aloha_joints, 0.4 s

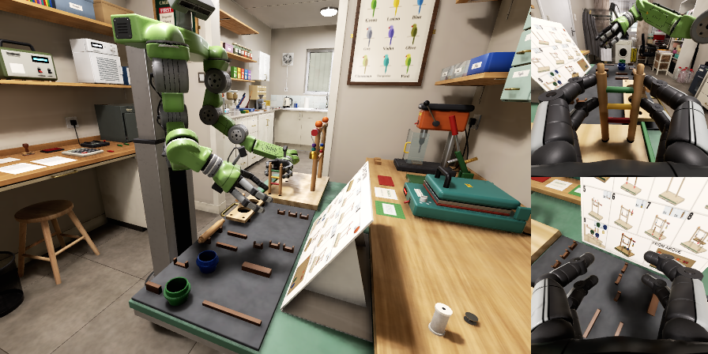R joints 54 -29 61 80 88 -111 64, 472 -398 183, 77 28 -57, 35 -94 0, 66, tips 18 -41 146, 18 41 147, -18 41 147, -18 -41 147. L joints 7 -15 59 31 132 -129 31, 435 -8 137, -12 -99 -1, -99 12 0, 59, tips 19 38 146, 18 -37 146, -18 -37 146, -18 38 147. Torso joints 670. Base. Camera 624 -1006 462, -22 92 -33, 97 24 3
[0.115, -0.259, 1.036, 0.533, 2.307, -2.252, 0.540, 0.46, 0.019, 0.038, 0.146, 0.018, -0.037, 0.146, -0.018, -0.037, 0.146, -0.018, 0.038, 0.147, 0.941, -0.498, 1.065, 1.404, 1.538, -1.935, 1.112, 0.52, 0.018, -0.041, 0.146, 0.018, 0.041, 0.147, -0.018, 0.041, 0.147, -0.018, -0.041, 0.147, 0.670, 0.000, 0.000, 0.000]

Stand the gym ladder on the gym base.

[0.115, -0.229, 0.996, 0.513, 2.297, -2.248, 0.507, 0.35, 0.019, 0.027, 0.145, 0.018, -0.020, 0.143, -0.018, -0.019, 0.143, -0.018, 0.021, 0.144, 0.941, -0.498, 1.065, 1.404, 1.539, -1.936, 1.112, 0.52, 0.018, -0.041, 0.146, 0.018, 0.041, 0.147, -0.018, 0.041, 0.147, -0.018, -0.041, 0.147, 0.670, 0.000, 0.000, 0.000]
